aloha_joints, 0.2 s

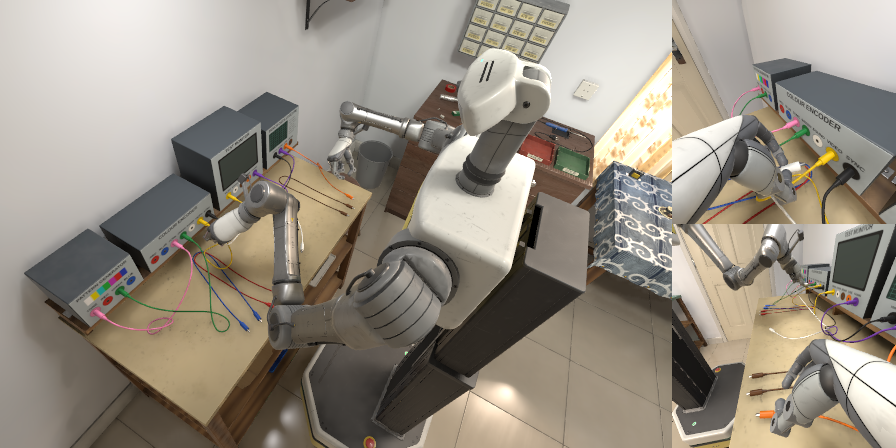R joints 17 57 -16 82 105 -95 -43, 447 -435 835, -57 19 -80, 41 91 -7, 7, tips 17 34 122, 18 67 124, 7 47 80, -11 43 71. L joints 27 3 -42 96 -24 -109 124, 623 78 890, 45 -17 -88, -24 -97 6, 0, tips 18 -41 122, 20 -62 123, 7 -48 68, -11 -46 60. Torso joints 781. Base. Camera 97 532 1744, 22 -61 -76, -87 -48 13
[0.463, 0.054, -0.726, 1.680, -0.413, -1.905, 2.165, 0.00, 0.018, -0.041, 0.122, 0.020, -0.062, 0.123, 0.007, -0.048, 0.068, -0.011, -0.046, 0.060, 0.295, 0.990, -0.287, 1.438, 1.836, -1.664, -0.755, 0.07, 0.017, 0.034, 0.122, 0.018, 0.067, 0.124, 0.007, 0.047, 0.080, -0.011, 0.043, 0.071, 0.781, 0.000, 0.000, 0.000]

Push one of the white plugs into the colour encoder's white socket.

[0.556, -0.025, -0.637, 1.449, -0.446, -1.966, 2.338, 0.00, 0.019, -0.051, 0.118, 0.021, -0.051, 0.118, 0.007, -0.048, 0.068, -0.011, -0.045, 0.061, 0.393, 0.933, -0.428, 1.284, 1.820, -1.794, -1.006, 0.07, 0.017, 0.033, 0.122, 0.018, 0.067, 0.123, 0.007, 0.046, 0.080, -0.011, 0.043, 0.071, 0.781, 0.000, 0.000, 0.000]
